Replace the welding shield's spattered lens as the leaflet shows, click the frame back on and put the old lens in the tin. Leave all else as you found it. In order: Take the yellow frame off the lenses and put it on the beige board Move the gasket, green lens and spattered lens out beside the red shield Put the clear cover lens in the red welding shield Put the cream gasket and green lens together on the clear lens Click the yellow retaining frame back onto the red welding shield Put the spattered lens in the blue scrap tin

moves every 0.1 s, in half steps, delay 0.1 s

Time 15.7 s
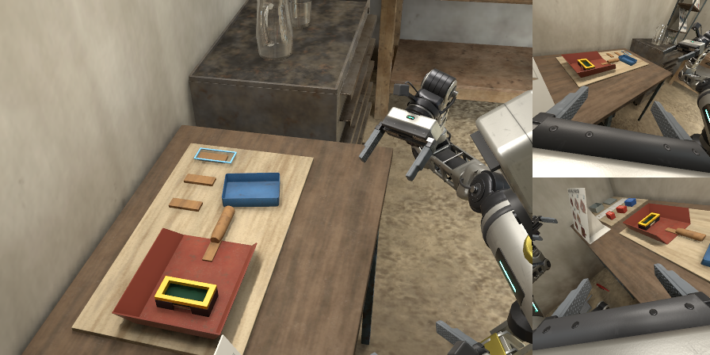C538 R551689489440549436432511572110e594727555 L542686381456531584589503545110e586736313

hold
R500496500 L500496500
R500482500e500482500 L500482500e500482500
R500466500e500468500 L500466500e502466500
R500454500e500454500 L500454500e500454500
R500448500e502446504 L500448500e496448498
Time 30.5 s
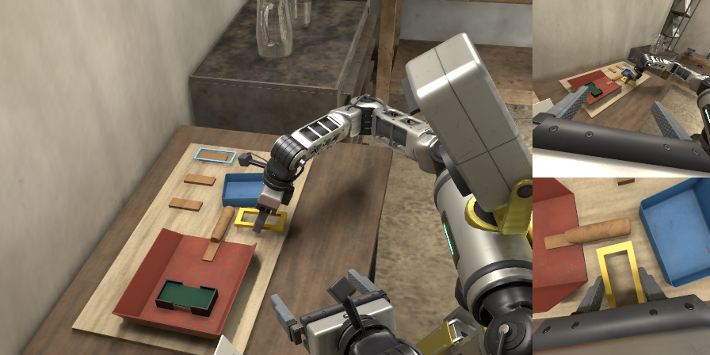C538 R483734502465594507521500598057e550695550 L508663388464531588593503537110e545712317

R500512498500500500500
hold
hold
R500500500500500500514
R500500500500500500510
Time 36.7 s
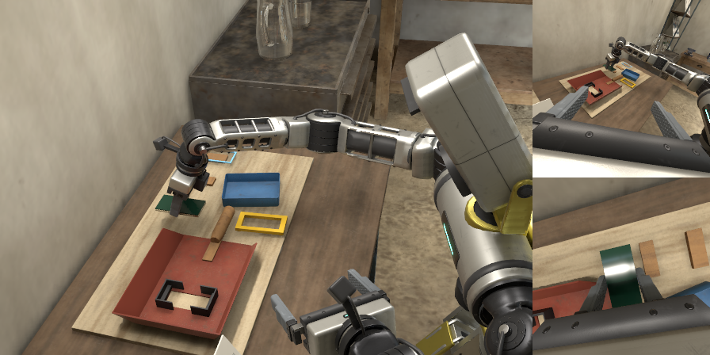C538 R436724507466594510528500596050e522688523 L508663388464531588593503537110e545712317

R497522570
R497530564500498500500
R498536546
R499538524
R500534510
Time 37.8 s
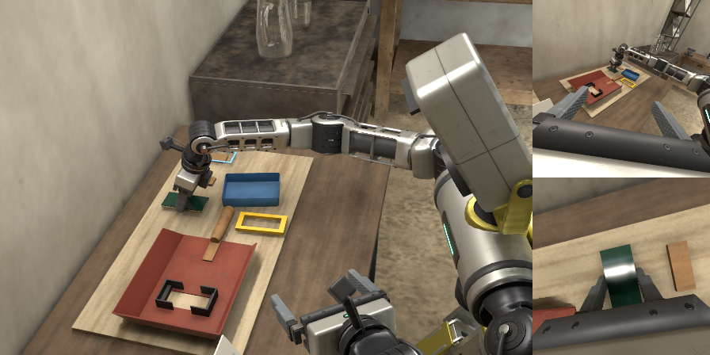C538 R435736524466594510528500596050e525692527 L508663388464531588593503537110e545712317

R500502500
hold
R502486506
R505464514
R514454535
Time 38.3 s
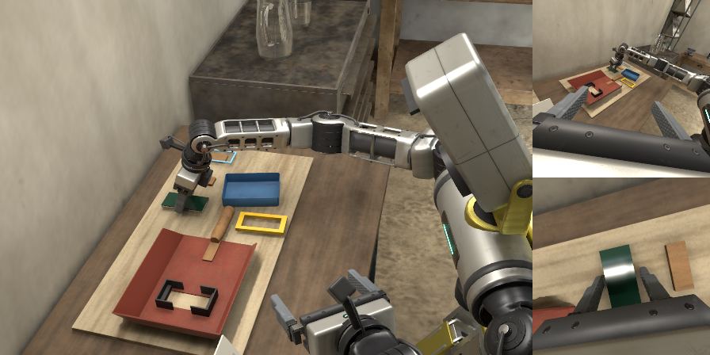C538 R436734524466594510528500596063e525692528 L508663388464531588593503537110e545712317

R527462565
R536478589
R538490594
R540498594
R540502596500500502500
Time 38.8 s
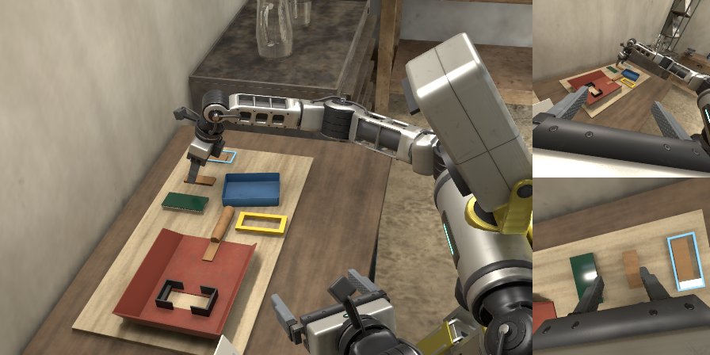C538 R444727544466594509528500596063e532689537 L508663388464531588593503537110e545712317

R538506594
R536508589
R531508575
R523506557
R514504535
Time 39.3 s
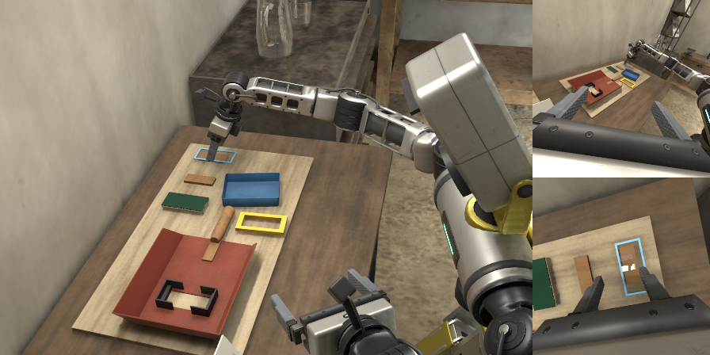C538 R453728567465593509528501596063e541689545 L508663388464531588593503537110e545712317

R507502516
R502500504502500500500
hold
hold
R488512505
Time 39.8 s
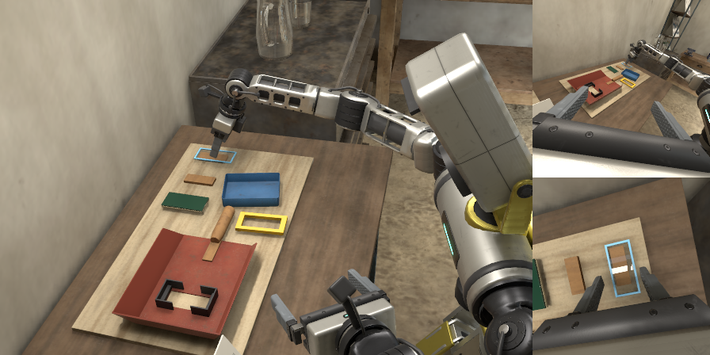C538 R454729570465593510527500596063e542689546 L508663388464531588593503537110e545712317

R476522509500500502500
R478526507
R490526504
R496522502
R498516502
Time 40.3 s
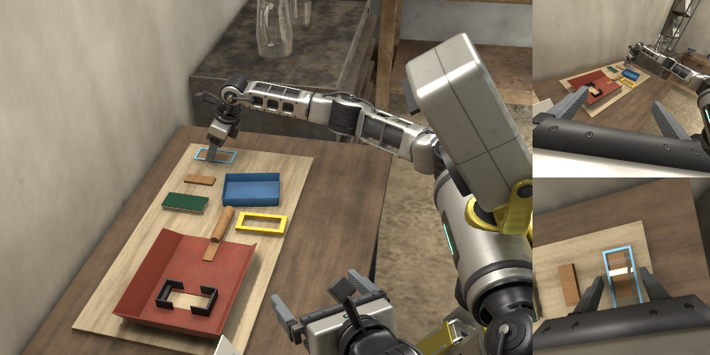C538 R451735572464593510527500596063e538690542 L508663388464531588593503537110e545712317

hold
hold
R500500498
hold
hold
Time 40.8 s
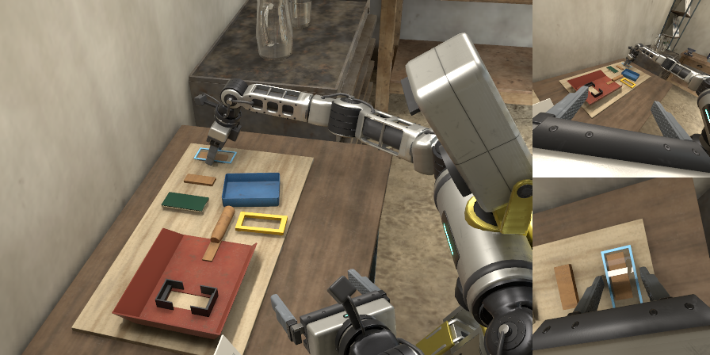C538 R450736572464593510527500596063e538691542 L508663388464531588593503537110e545712317

R500500500500500500480
hold
hold
hold
R500496498
R499480486
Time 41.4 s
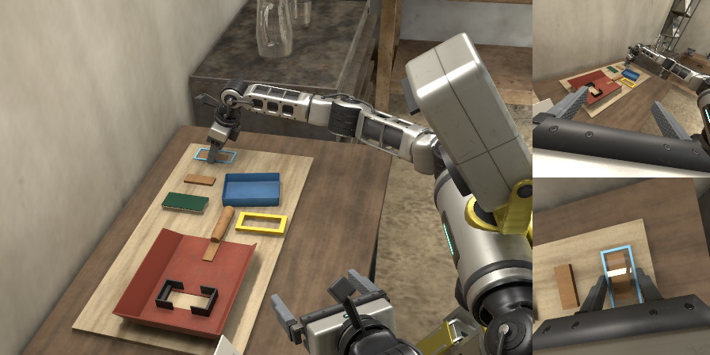C538 R450736572464593510527500596050e538691542 L508663388464531588593503537110e545712317

R501462470500500500490
R501458438
R500466410498500500500
R499476394498500498500
R501482390
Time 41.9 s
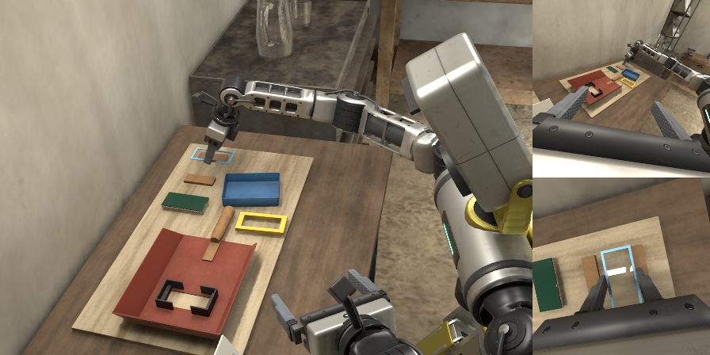C538 R450728559464593510527500596050e541689544 L508663388464531588593503537110e545712317

R499484388496500498500
R499488390
R499488390
R499490388498500500500
R499492388
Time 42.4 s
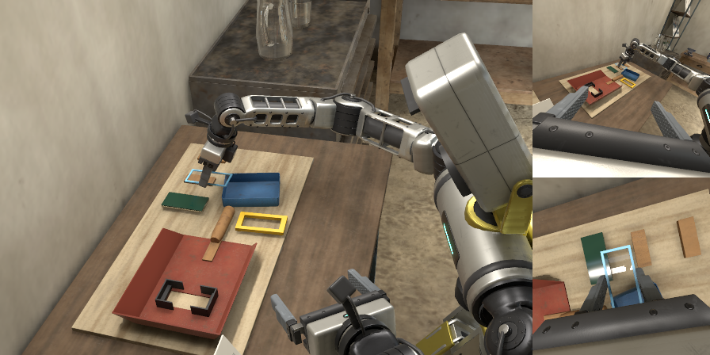C538 R450724529465593508528502596050e538690542 L508663388464531588593503537110e545712317

R499494390498500498500
R499494390496498498500
R499494390
R499496388498500500500
R499498388498500500500
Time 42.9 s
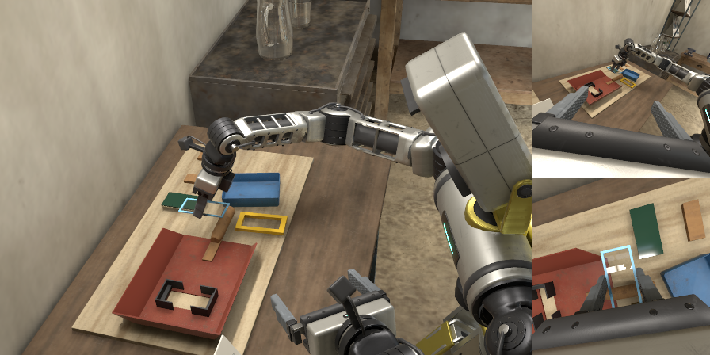C538 R450722499465594506527504596050e529690532 L508663388464531588593503537110e545712317

R499498390
R499500390498500500500
R499502388496500500500
R499502390
R499504394
